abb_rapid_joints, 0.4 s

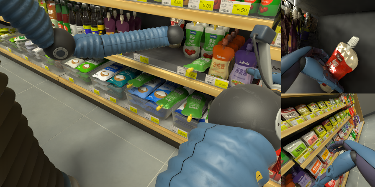R joints 30 24 -35 106 3 -32 110, 797 -17 657, 45 86 -26, 89 -46 0, 116, tips 15 -27 139, 23 111 142, 6 111 142, -11 111 137. L joints 32 19 7 66 125 74 -23, 789 753 477, 61 66 -44, 72 -69 -4, 79, tips 13 19 141, 23 -75 142, 6 -75 142, -10 -82 138. Torso joints 209. Camera 468 -317 866, 10 81 -58, 99 -13 -2
T_ROB_R: MoveAbsJ [30.1,24.5,-35.2,105.7,2.7,-32.0,110.1], vmax, fine, tool0;
T_ROB_R: g_MoveTo 116.2;
T_ROB_R: Set_thumb [15.0,-27.0,138.7];
T_ROB_R: Set_index [23.0,110.7,142.2];
T_ROB_R: Set_middle [6.1,111.0,142.1];
T_ROB_R: Set_ring [-10.5,111.5,137.5];
T_ROB_L: MoveAbsJ [31.7,18.8,6.5,65.6,124.5,74.3,-23.3], vmax, fine, tool0;
T_ROB_L: g_MoveTo 79.4;
T_ROB_L: Set_thumb [12.9,19.3,141.4];
T_ROB_L: Set_index [23.2,-75.0,141.9];
T_ROB_L: Set_middle [5.8,-75.3,142.1];
T_ROB_L: Set_ring [-10.1,-82.4,137.9];
Set_torso [209.2];

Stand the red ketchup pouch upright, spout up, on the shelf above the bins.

T_ROB_L: g_MoveTo 81.9;
T_ROB_L: Set_thumb [12.6,21.5,140.0];
T_ROB_L: Set_index [23.4,-74.8,141.9];
T_ROB_L: Set_middle [5.7,-74.4,141.9];
T_ROB_L: Set_ring [-10.1,-82.6,137.9];
